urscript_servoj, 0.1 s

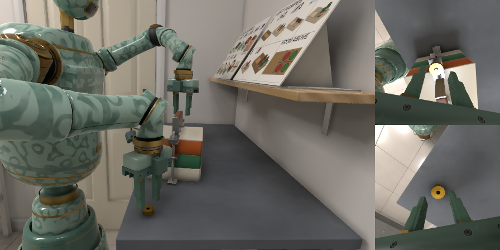R joints 68 72 -76 128 106 -102 -53, 363 -311 43, 0 0 -100, 64 77 0, 39. L joints 130 16 -119 101 142 -80 150, 447 55 192, 0 -1 -100, 83 -55 0, 41. Torso joints 323. Base. Camera 415 -803 335, 6 97 -22, 100 -6 4
servoj([1.1787, 1.2612, -1.3181, 2.2349, 1.8427, -1.7729, -0.9325]) # right
rq_move(164) # right
servoj([2.2702, 0.2872, -2.0809, 1.7660, 2.4793, -1.3961, 2.6197]) # left
rq_move(160) # left
set_torso([0.323])
set_base([0.000, 0.000, 0.0000])

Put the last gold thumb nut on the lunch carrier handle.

servoj([1.1624, 1.2558, -1.3237, 2.2355, 1.8163, -1.7573, -0.9311]) # right
set_base([0.000, 0.000, 0.0001])
